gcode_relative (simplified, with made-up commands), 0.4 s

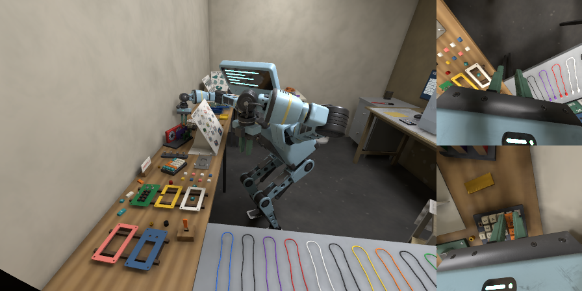R 531 -537 57, 12 22 -97, 87 -49 0, 17. L 433 383 252, -1 0 -100, -34 94 0, 26. Base. Camera 771 1017 645, -29 -84 -46, -94 33 -1

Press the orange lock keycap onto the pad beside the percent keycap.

T1 G91 G1 X0.0 Y2.1 Z-5.9 A0.0 B0.0 C0.0 S0.0
